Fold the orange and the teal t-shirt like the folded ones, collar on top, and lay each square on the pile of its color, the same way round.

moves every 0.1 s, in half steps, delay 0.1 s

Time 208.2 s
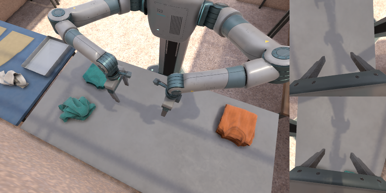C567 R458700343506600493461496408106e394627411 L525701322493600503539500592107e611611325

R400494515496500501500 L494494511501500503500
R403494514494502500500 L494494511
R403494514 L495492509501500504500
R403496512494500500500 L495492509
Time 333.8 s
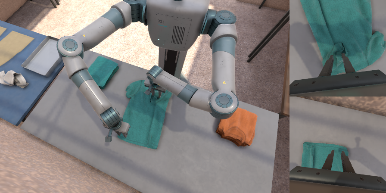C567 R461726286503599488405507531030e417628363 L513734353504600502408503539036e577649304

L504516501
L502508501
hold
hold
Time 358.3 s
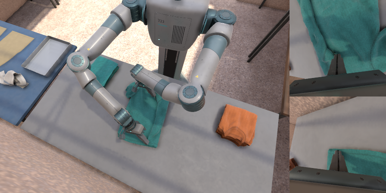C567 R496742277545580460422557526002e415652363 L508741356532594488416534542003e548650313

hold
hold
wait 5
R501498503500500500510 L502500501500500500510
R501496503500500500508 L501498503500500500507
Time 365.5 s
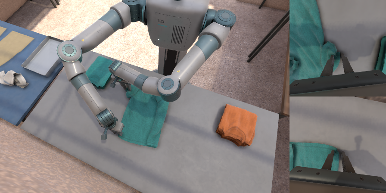C567 R449745292503599488405507532030e411638366 L461745372508600501405507532030e526659328

R504506499
R506502500500500500495 L504504499500500500493
R508500501 L507502498
R508500501500500500493 L509502499500500500496
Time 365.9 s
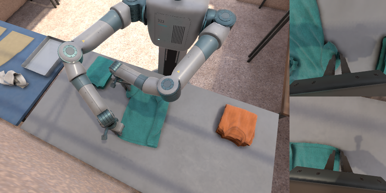C567 R450746291503599488405507532020e411639366 L461746372508600501405507531018e526659328

R509500499 L509502499
R509500499500500500496 L509502499500500500495
R509500499 L511502497
R509500499500500500497 L509502499499500502497
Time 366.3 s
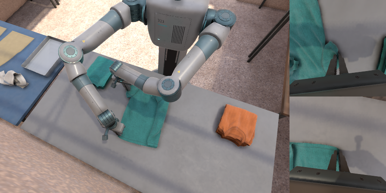C567 R451746291504599488405507532009e412639365 L462746372508600501405507532009e527659328

R511500499 L511502497
R511500499
R511500499 L511504497
R509500499
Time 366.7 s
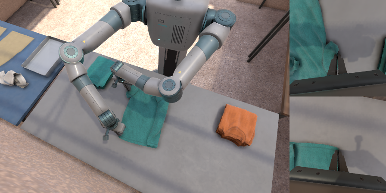C567 R452746291504599488405507532004e412639365 L463746371507600501405507532005e528659327

L509504499
R506500500
hold
hold
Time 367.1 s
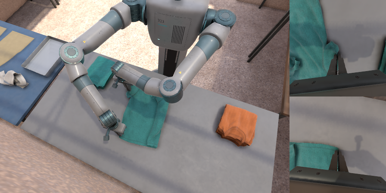C567 R453746290504599488405507532004e413639364 L463746371507600501405507532005e528659326

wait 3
L506502500
R502496501501500504500 L506492500502500501500
R502494501500498506500 L506480500501500503500
R503490499501498509500 L509470499503500505500
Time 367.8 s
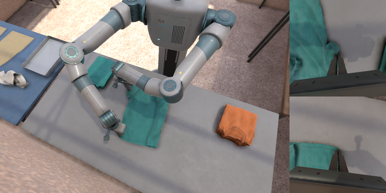C567 R453746290502599488405506531004e414639364 L464745371507600501405506532005e529659326

R504488499e516486489 L511462499
R504486499501500509500e519486487 L513460500503500505500
R504486499501500509500e519486487 L515460499503500505500
R506484500501500511500 L518460496502500507500
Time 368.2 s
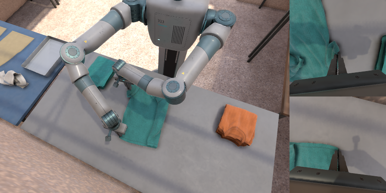C567 R453744290498599489405502531003e416636362 L465739371504600502405503532005e532656323

R509484499501500511500 L523458493501500509500
R514484496501500511500 L532456492503500509500
R516484495501500511500 L542456489503500509500e554474463
R518484496502500513500 L549454487503500509500
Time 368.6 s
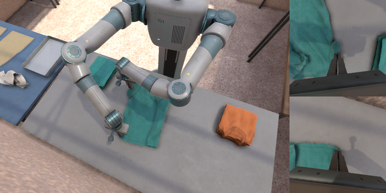C567 R454742289493599489405496531003e419633360 L469733369499600504405498532004e538652319

R521484494502500513500 L551456485503500509500
R523484495502498513500 L554460484504500508500
R523484495500498513500 L552462484504500508500
R523486493502498513500 L549466485503500509500
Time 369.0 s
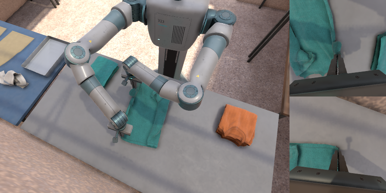C567 R458740288486598490405490530003e425631357 L477726366494600505405493532004e548648313

R522486492501500515500e539504477 L547468486505500510500
R523484493501500515500e537510478 L547472486505500510500
R523484493501500515500e539510477 L547472486505500510500
R525486494501500515500e544510475 L545478485503500509500
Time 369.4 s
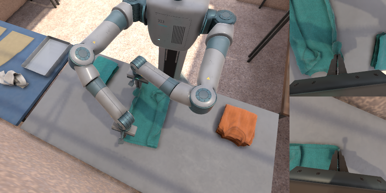C567 R461738287478597491406482530003e430631354 L484722364488599508406487531004e559647308

R523490493501498517500 L544484487503500509500
R523494495501498517500 L542494487503500509500
R521498494503498518500 L542504489503500509500
R521500494503500518500 L540514488503500509500
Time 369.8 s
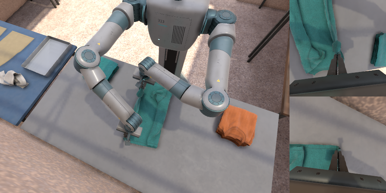C567 R464737286470595491408473529003e438631350 L491720361483598509407481531004e570648305

R518502496503500518500 L539522490503500509500
R518504496501500517500 L539530490503500509500
R516504495501498517500e544528481 L539534490503500509500
R516504495501498517500e542534482 L539536490503500509500
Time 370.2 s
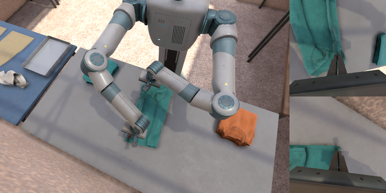C567 R467738284461592492411465528003e446633347 L497725360478597511408475531004e581653304

R516506497501498515500e542534482 L537534489503500509500
R516506497501500515500e543530485 L535532491503500509500
R516506497501500515500 L535530491504500508500
R516506497501500515500 L534530492502500507500
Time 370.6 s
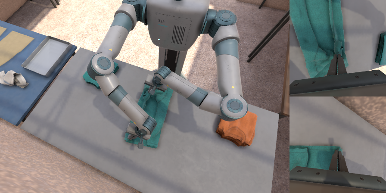C567 R470739284453588493414457528003e452637344 L503730358473595513409470530004e592659303

R516506497502498513500 L533528490502500507500e562520504
R516508497502498513500 L532528492501500509500
R516508497500500513500 L532526492501500509500
R516510497500500513500 L532528492502500507500
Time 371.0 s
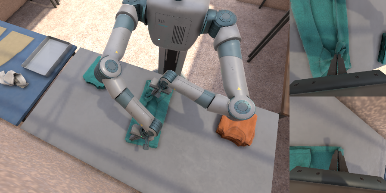C567 R472740283447585493417450527003e459640342 L508735356469594514411466530004e602662304

R516508497500500513500e539534492 L528524492502500507500
R511506499 L520518496503500505500
hold
hold
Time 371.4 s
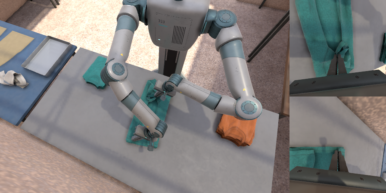C567 R474742282443582494420446527003e463644342 L512738355466593515412462529004e609665306

hold
hold
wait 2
R497498503
R495498503
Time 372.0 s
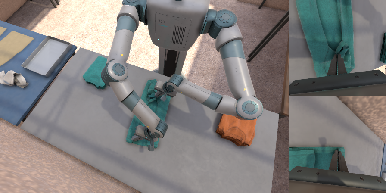C567 R474742282442581493420446527003e463644342 L512738355466593515412462529004e609666306

L497498503
hold
hold
hold
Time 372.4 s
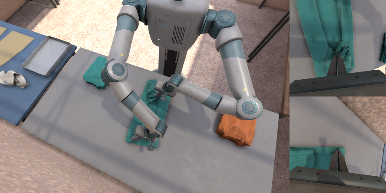C567 R474742282442581493420446527003e463644342 L512738355466593515412462529004e609666306

R501498503 L504500501
R502500501 L506498500
R504500501 L511498499
R504500499e503520499 L511498497e511498504
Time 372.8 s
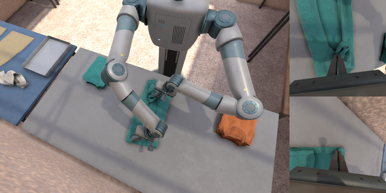C567 R474742282442581494420446527003e463644342 L513738354466593515412462529004e610666306

Re500524500 L511498497e516494501
R504498501 L511498497e518496502
R502500501e497522501 L511498497
R504498501 L511498497
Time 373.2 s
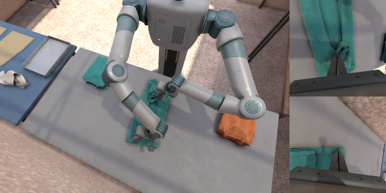C567 R475742282442582494420446527003e463646342 L515738354466593515412462529004e613665306

R504498499 L511498497
L511498497
hold
hold
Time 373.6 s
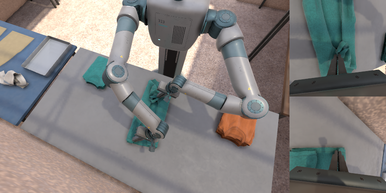C567 R476742281442581494420446527003e463647342 L517738353466593515412462529004e615665306

hold
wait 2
R499498502500500500506 L499498502500500500505
R501496503 L499500502
R501494503500500500509 L499500502500500500510
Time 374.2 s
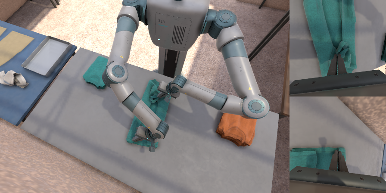C567 R476742281442581494420446527009e463647342 L517738353466593516412462529008e615665306

R501492503 L501502503
R502492501
R504494501 L503500503
R504494499 L504500501
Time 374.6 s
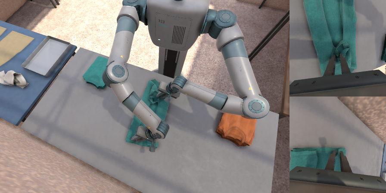C567 R476741281442581494420446526018e464647342 L517738353466593516412462529018e616665307

R506492500499500496500 L504498499499500497500
R506488500497500491503 L506494500497500495503
R509484499496500486500 L507490498496500492500
R509480497497500484500 L507484498496500492500
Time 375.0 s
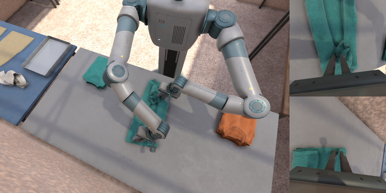C567 R477740281445583493419448527021e462646342 L518738352467593515412464529021e615664306

R512474496497500482500 L508480496497500491500
R516470495496502482503 L509476497497500491503
R518464496496502482500 L509470497497500491500
R518462496495502484500 L509468497496500492500
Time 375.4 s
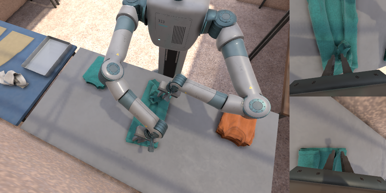C567 R480737280452588492415456528024e457643343 L519735352471595513410468530024e613660305

R514470496497500489500 L507476498
hold
L502494501
R499496502 L499496502501500498500
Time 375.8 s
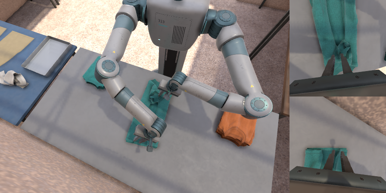C567 R482733279458590491412462529024e456641343 L521732351474596512409471530024e613657305

hold
hold
hold
R484490505503486497500e477490507 L509488480498512499500
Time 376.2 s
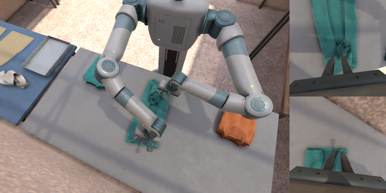C567 R482732279458590491412462529024e455640343 L521732351474596513409472530024e612657305

R466482508507470492503e449476515 L519476456496522501503
R453474509512458489500e427472524 L528468435494532500500
R450472511512454489504 L528466427494536500500
R452474511515452488500 L527468425494538498500
